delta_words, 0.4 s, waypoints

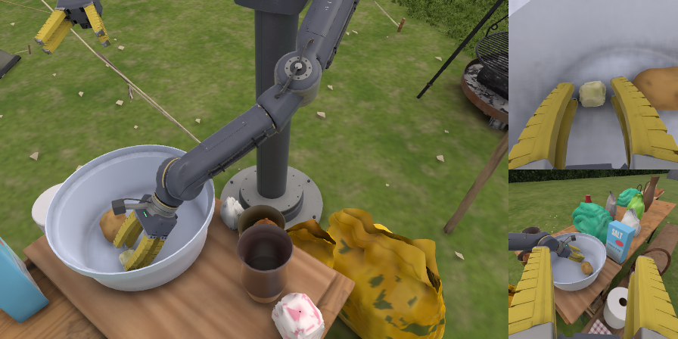R -428 389 794, 9 28 -96, -99 9 -6, 110. L -306 742 446, -59 72 -37, -54 -1 84, 54. Camera 796, -1 71 70, 100 1 0

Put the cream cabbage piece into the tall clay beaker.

R right 0 tipaway 0 L left 4 down 9 near 3 tipaway 0 close 1
